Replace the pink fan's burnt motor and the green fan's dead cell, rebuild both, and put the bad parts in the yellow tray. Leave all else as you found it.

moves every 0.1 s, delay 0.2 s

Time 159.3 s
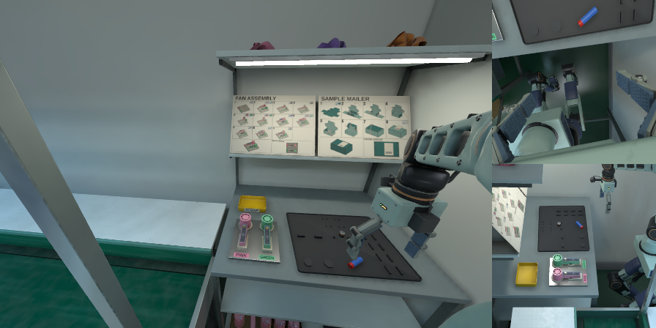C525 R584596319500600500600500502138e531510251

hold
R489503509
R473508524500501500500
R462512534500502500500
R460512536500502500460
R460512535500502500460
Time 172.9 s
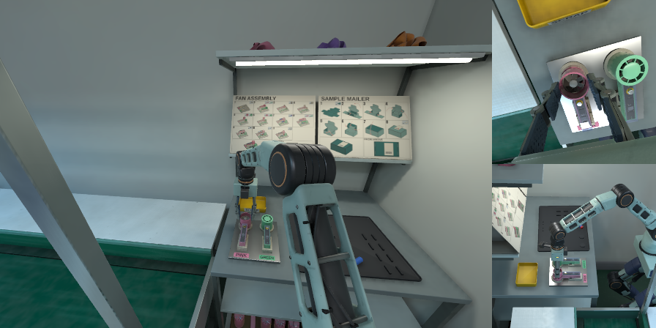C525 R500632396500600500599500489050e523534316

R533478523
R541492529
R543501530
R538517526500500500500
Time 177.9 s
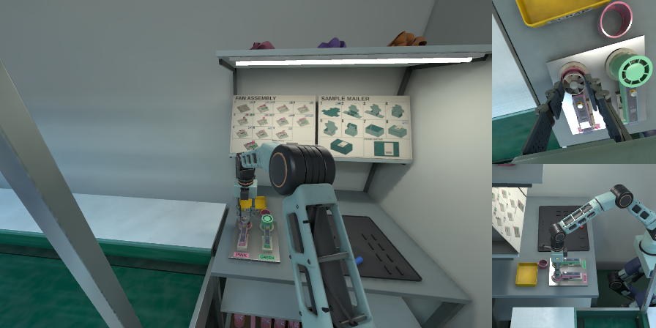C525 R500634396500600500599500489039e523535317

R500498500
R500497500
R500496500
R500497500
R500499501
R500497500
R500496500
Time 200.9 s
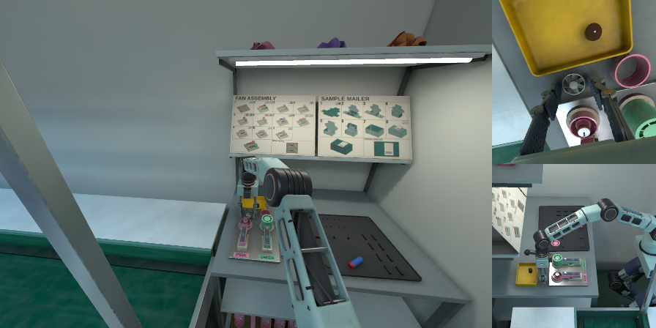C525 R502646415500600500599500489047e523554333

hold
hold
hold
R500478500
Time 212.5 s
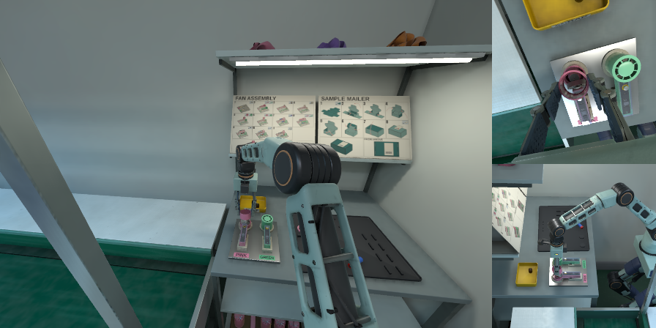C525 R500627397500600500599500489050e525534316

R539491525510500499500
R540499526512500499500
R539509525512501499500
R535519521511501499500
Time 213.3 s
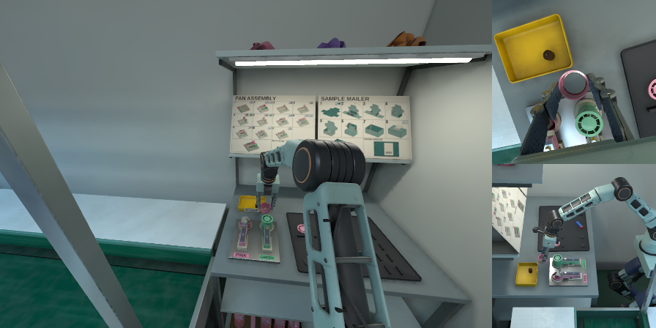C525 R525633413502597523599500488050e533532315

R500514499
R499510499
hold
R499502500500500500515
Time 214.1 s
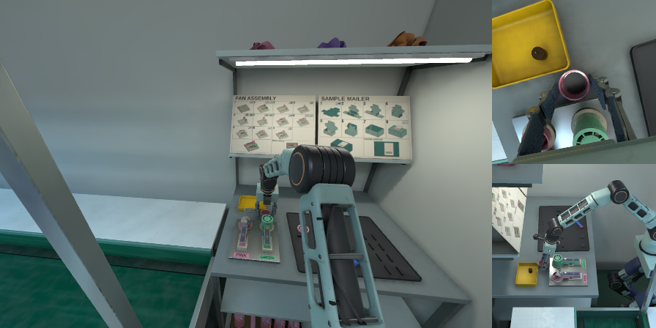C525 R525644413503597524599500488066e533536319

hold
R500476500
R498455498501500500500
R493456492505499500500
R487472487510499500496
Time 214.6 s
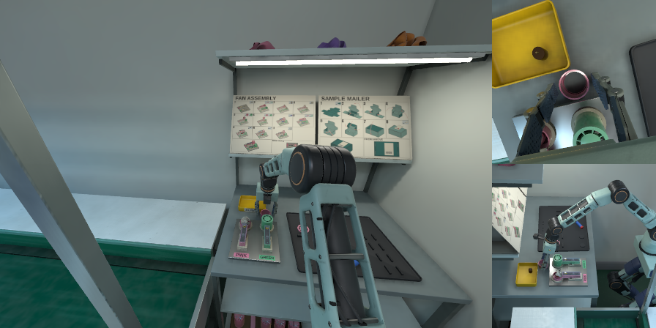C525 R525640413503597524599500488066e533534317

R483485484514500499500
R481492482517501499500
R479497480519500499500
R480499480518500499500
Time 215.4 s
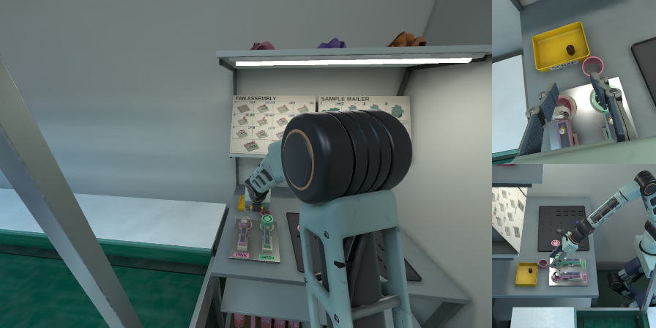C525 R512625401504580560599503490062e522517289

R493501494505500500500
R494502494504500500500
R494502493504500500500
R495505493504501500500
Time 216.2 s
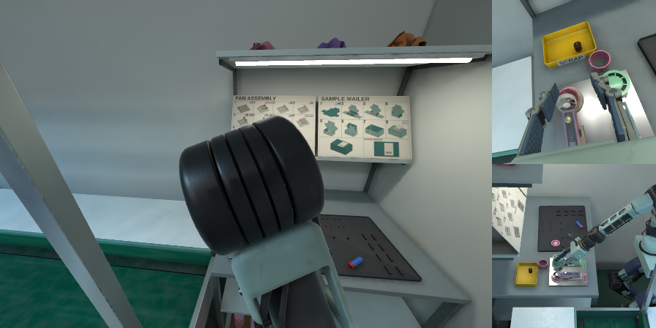C525 R506627395504571571599504490062e496520279

R493499495507500500500e462523484
R492504492508500499500e456532483
R489509489510500499500e447546478
R490511491508500499500e456544483
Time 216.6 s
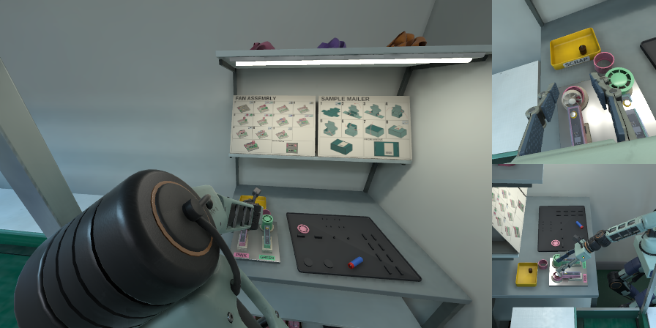C525 R503626392504563577599505491062e477530271

R495512495
R500509498
R500505499500500500500
R500501500
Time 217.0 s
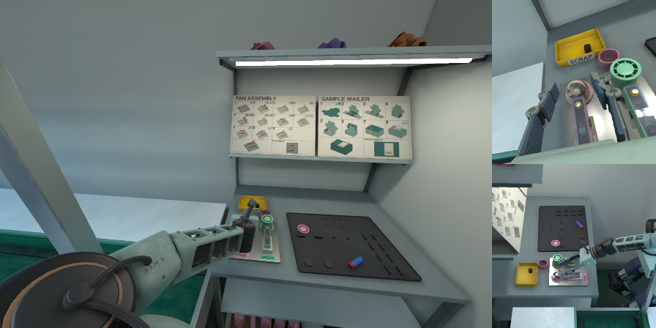C525 R499630389504555584600505492062e460545264

hold
hold
hold
Re507492502
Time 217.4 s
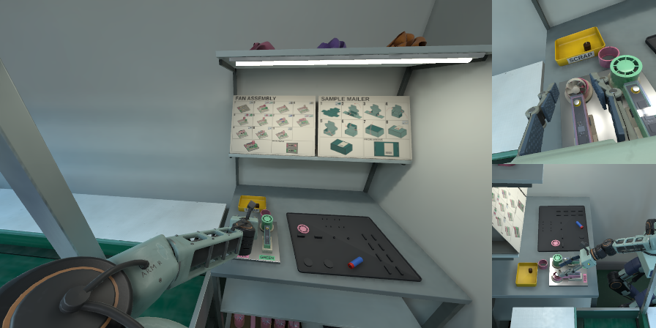C525 R499631389504555584600505492062e459547264

Re517481506
Re522475508
Re523476509
Re524478509
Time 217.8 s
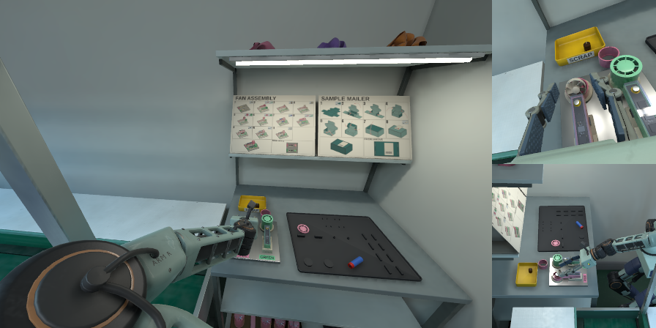C525 R499631389504555584600505492062e463543266

Re524479509
Re523481509
R500499500500500500500e523483510
Re524484510
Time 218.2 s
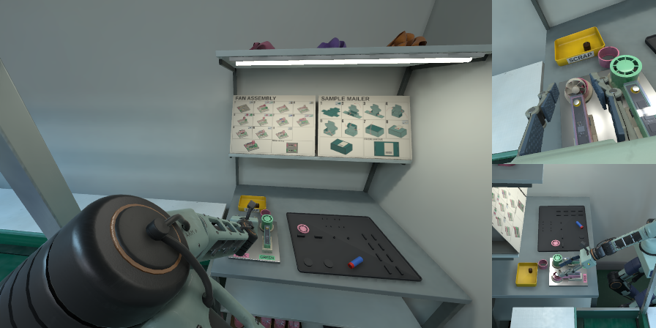C525 R499631389504555584600505492062e473533269

Re525485510
Re522488509
hold
hold
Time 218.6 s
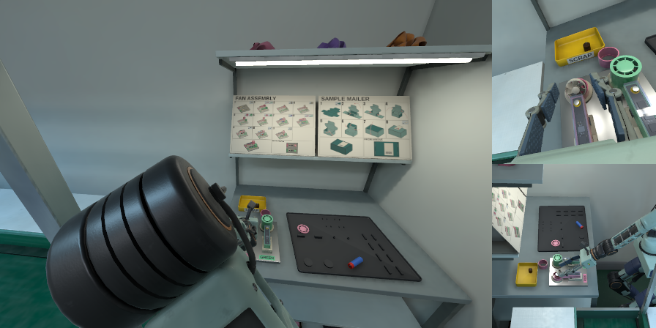C525 R499631389504555584600505491062e483526274

hold
hold
R500507501
R499513502501501499500
R499514502
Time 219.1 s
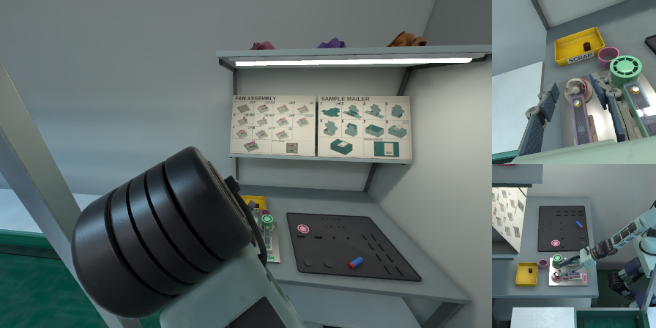C525 R499631389504555584600505492062e486525275

R498511501501500499500
R500506501
hold
hold
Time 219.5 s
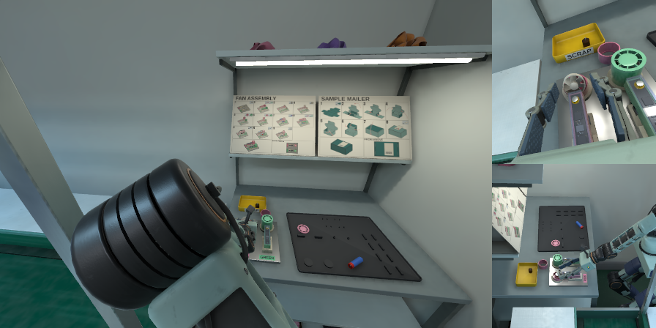C525 R499636389506554584600504491062e480529278

R500500500500500500494
hold
hold
hold
R500500500499500500473
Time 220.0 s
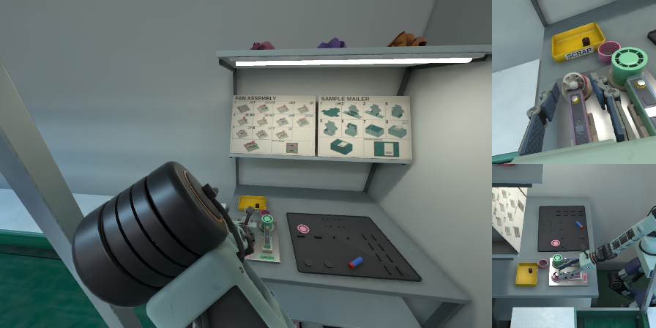C525 R499637389506553584600504491055e480530278

hold
hold
hold
hold
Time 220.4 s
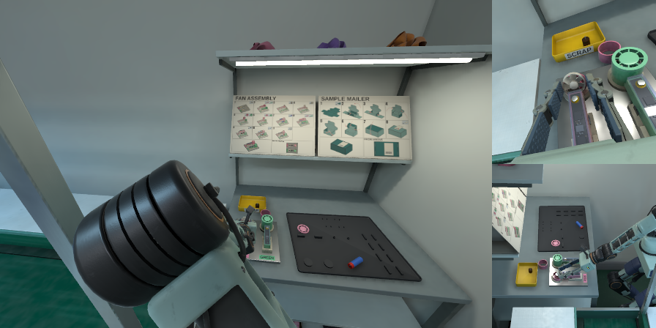C525 R499637389506554584600504491040e480529278

hold
hold
hold
R500497501
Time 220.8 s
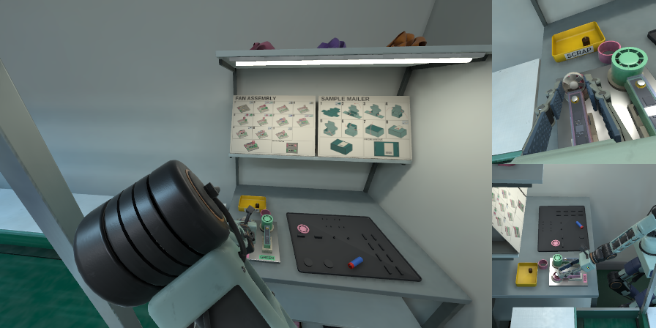C525 R499637389506554584600504491039e480529278

R500493502
R500488504499500500500
R500487505496500500500
R500491504490500501500
R500496503485500501500
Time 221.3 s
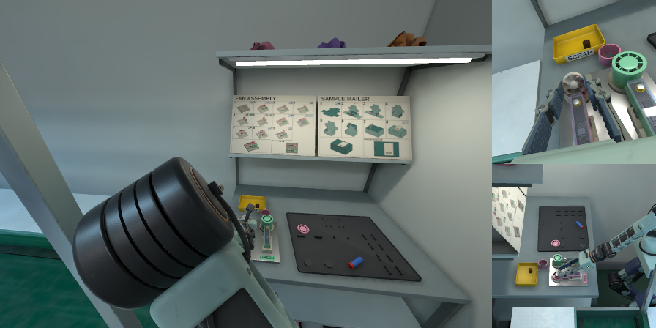C525 R499634390506555584600504491039e482528277

R501497503482500501500
R500497503481500501500
R500497503481500501500
R500498503481500502500
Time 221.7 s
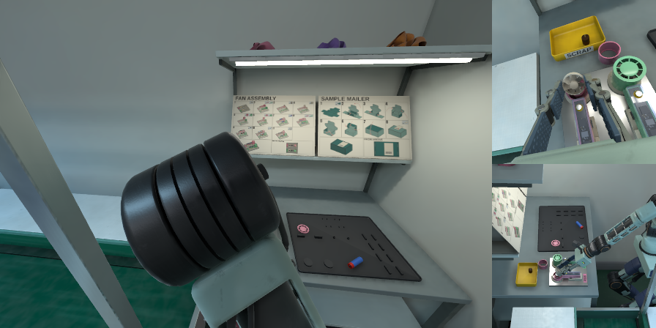C525 R499631392505570571599503490039e493522278

R500498503481500502500
R500499503482500502500
R500499503482499502500
R500500503481499501500
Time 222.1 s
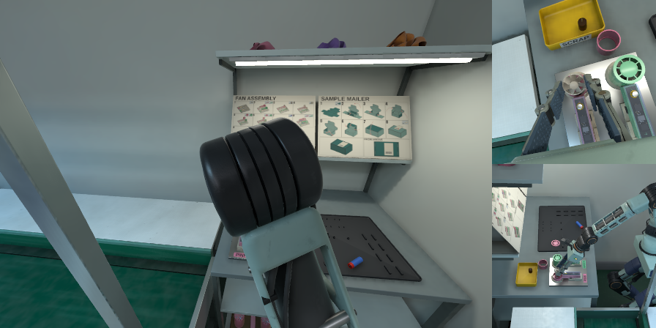C525 R499630393504588548599502489039e502520286

R500500503481500501500
R500501503482500501500
R501501503483500502500e496524532
R500502502485500502500
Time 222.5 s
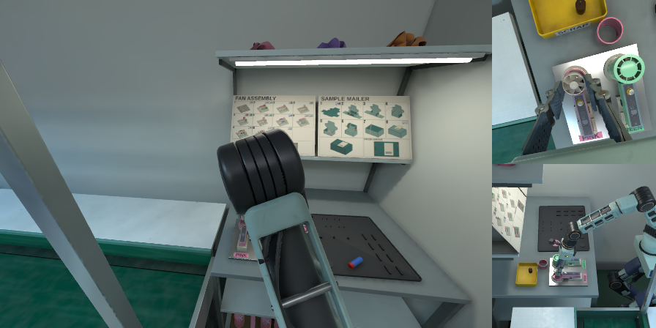C525 R499629395502598522599500489039e503526299

R500505502491500501500
R501507502496500500500
hold
hold
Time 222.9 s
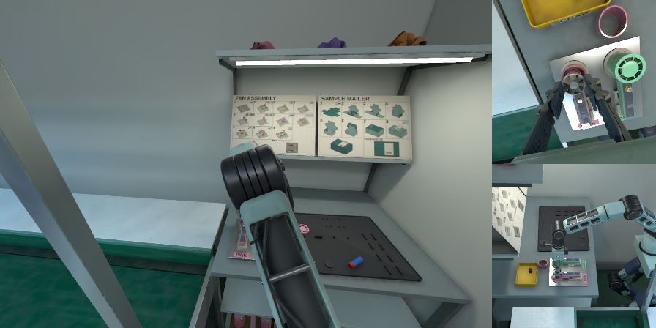C525 R499630396500600501599500489039e502535311

hold
hold
hold
hold
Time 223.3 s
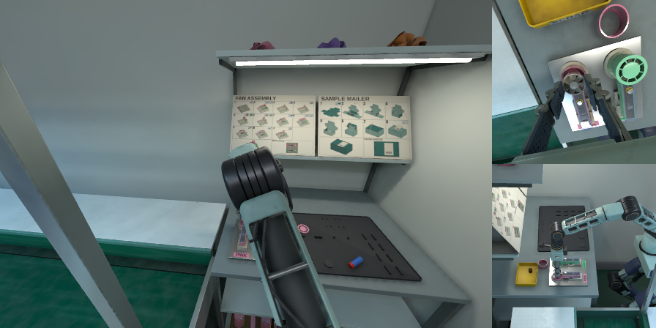C525 R499631396500600500599500489039e502536312

hold
R500501500
R500502499
R500504499
R500506500
R500507500
R500507500
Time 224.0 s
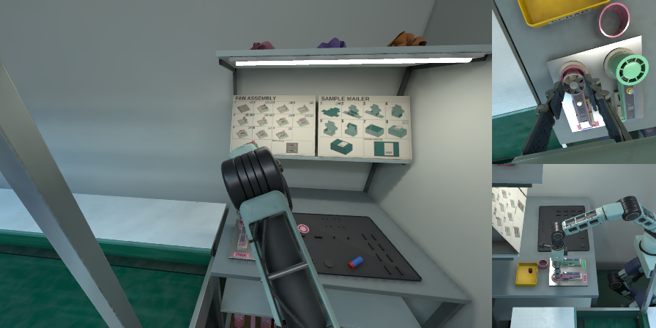C525 R499632396500600500599500489039e502536312

hold
R500502500
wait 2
R500506500
R500510500
R500514500
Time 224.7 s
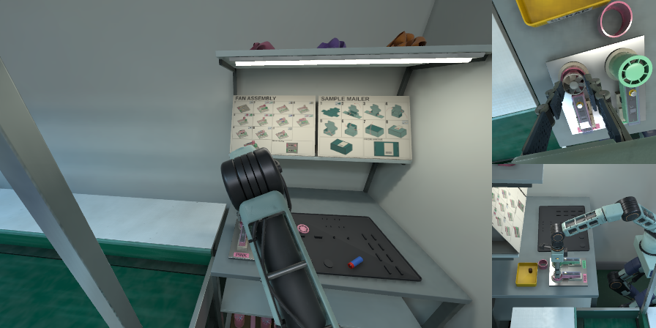C525 R499634396500600500599500489039e502537313

R500517500
R500517500
hold
hold
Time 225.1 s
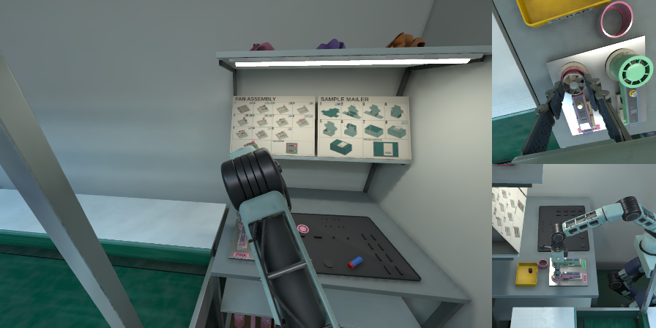C524 R499635397500600501599500489039e501537314

hold
hold
R500509500
R500504500
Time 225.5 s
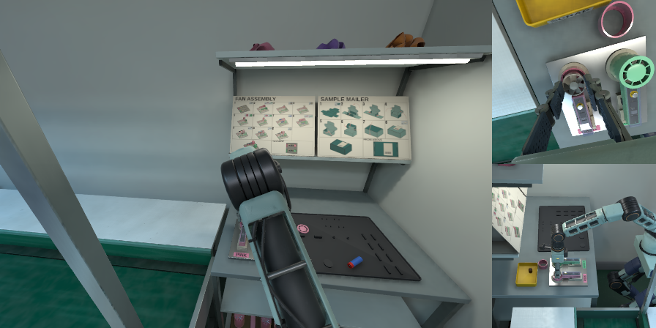C524 R499635397500600501599500489039e501537314

R500501500
R500499500
R500498500
hold
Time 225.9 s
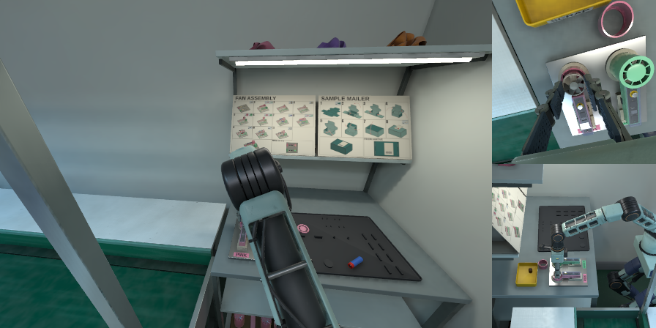C525 R499635396500600500599500489039e502537313

hold
R500498500500500500515
hold
hold
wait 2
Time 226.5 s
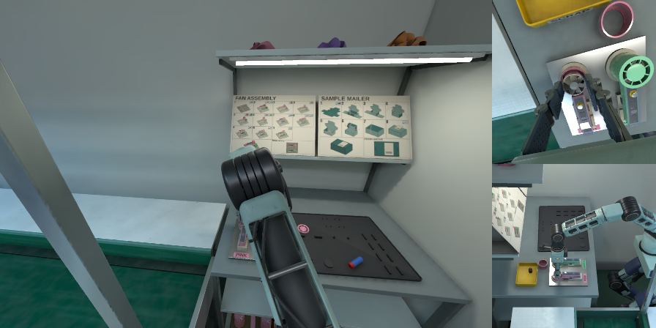C525 R499634396500600500599500489045e502537312

hold
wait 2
R505482503
R511466507
R523469516
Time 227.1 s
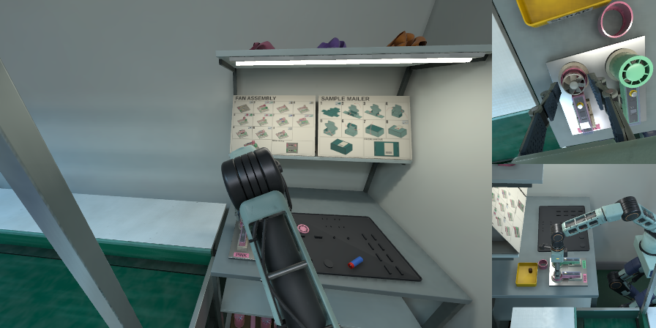C525 R499634396500600500599500489054e502537313

R532485523499500500512
R538496527
R539502527
R534513524501500500500
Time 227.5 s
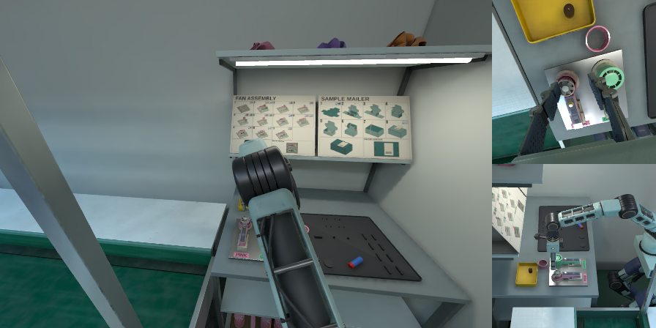C525 R508623402500600500599500489055e507538316

R528524520
R516529512
R506529505
R501522501
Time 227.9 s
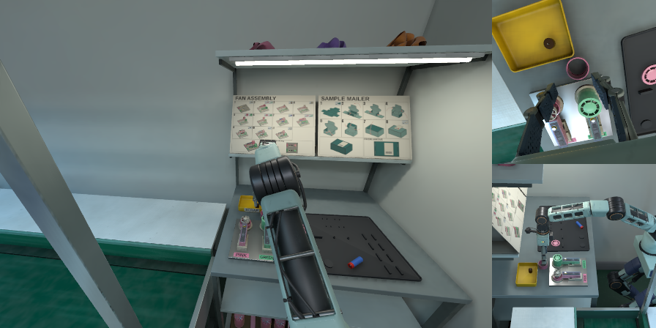C525 R523628412500600499599500489066e515547326

R500514500
R500506499
hold
R500500500
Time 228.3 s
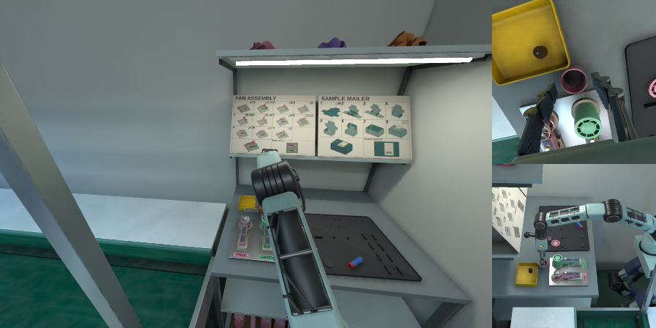C525 R525638414500600500599500489066e515550328

hold
hold
hold
R500506501
R500511501
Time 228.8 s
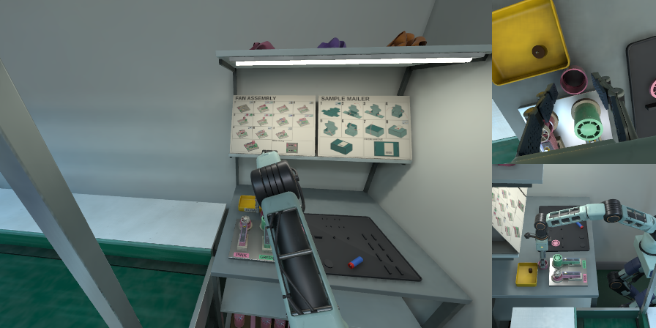C525 R525638414500600500599500489066e515550328

R501512500
R501508500
R500504500
hold
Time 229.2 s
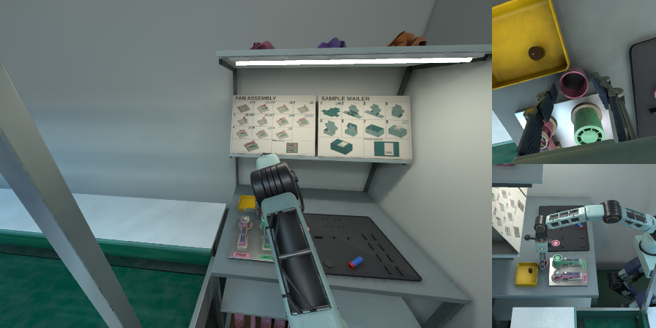C525 R525642414500600500599500489066e515551329

hold
R500500500500500500474
hold
hold
hold
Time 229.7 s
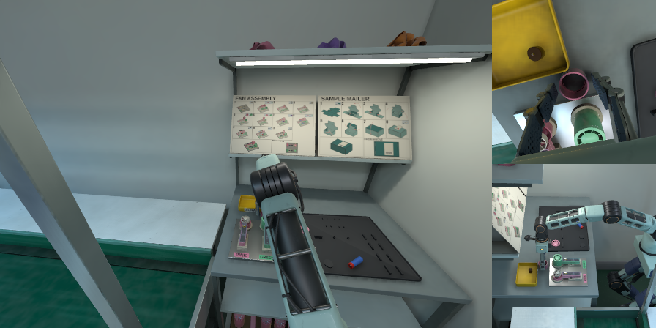C525 R525643414500600500599500489066e515551329

hold
hold
hold
hold
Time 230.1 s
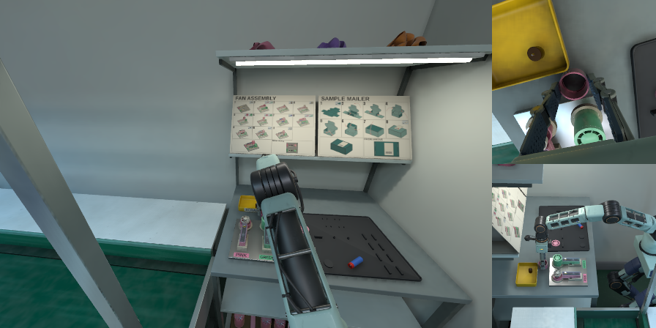C525 R525643414500600500599500489051e515551329

R499477500
R496456498e498487491
R485454489
R472468480
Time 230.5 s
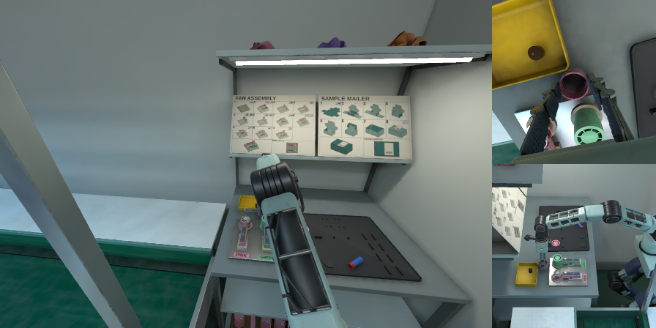C525 R525640414500600500599500489050e515550328

R462484474
R459495472
R462503473
R468505477
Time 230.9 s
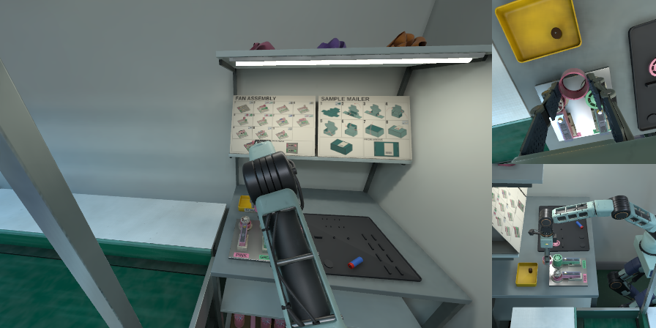C525 R514625407500600501599500489050e509541320

R479507486
R489509493
hold
hold
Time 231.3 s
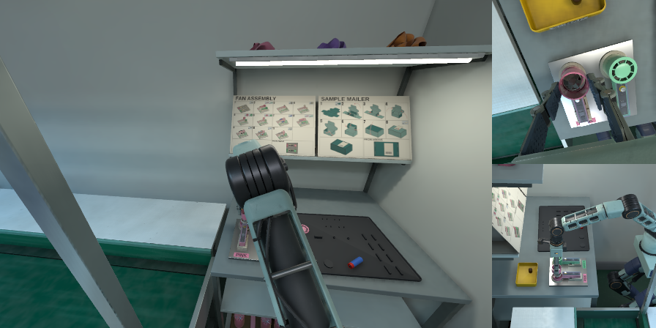C525 R500627397501600500599499489050e503535312

hold
hold
hold
R500501500
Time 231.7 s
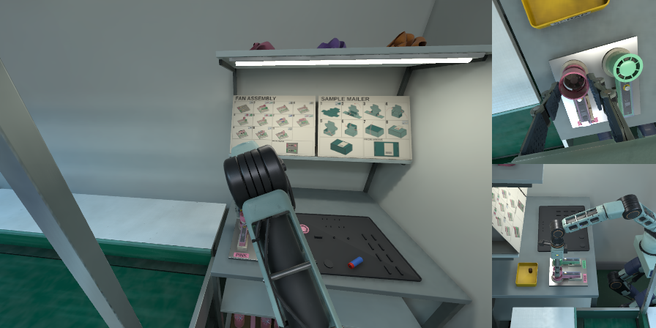C525 R499628396500600500599500489050e503535311

hold
R500502500
R500503500
R500503500
R500502500
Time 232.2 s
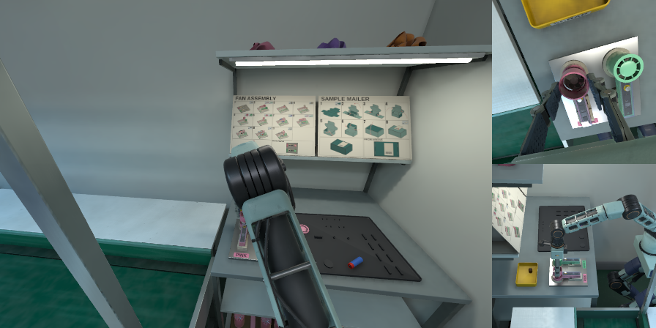C525 R499629396500600500599500489050e503535311

hold
R500501500
hold
hold
hold
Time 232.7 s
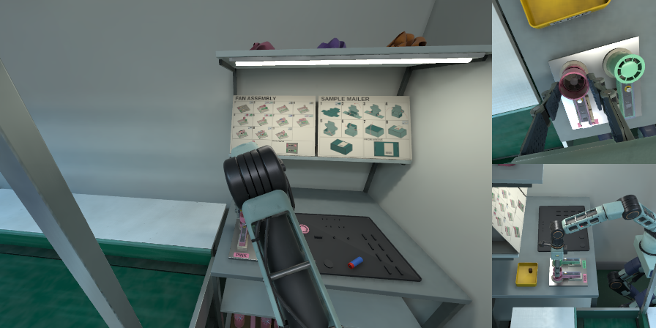C525 R499630396500600500599500489050e503536312

R500504500
R500508500
R500509500
R500508500
R500507500
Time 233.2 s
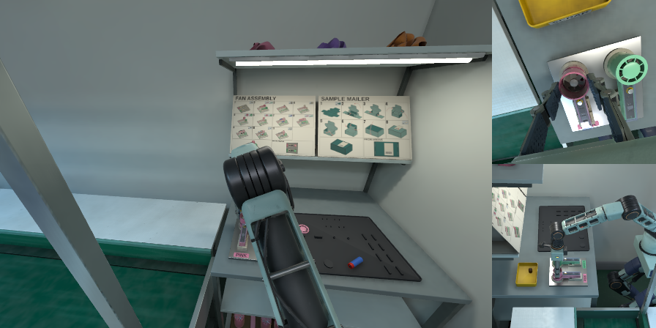C525 R499632396500600500599500489050e503536312

R500506500
R500503499
R500503499
hold
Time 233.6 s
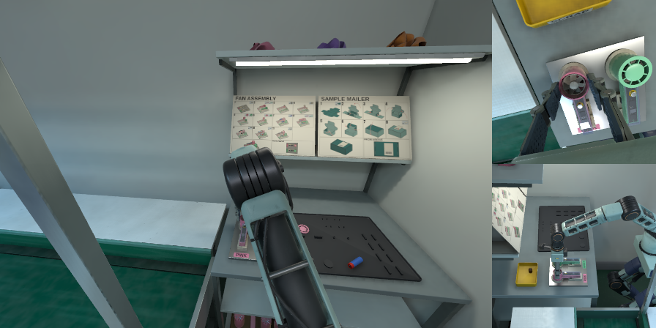C525 R499634397500600500599500489050e502537313

hold
R500507500
R500511500
R500514500
R500517499
R500518499
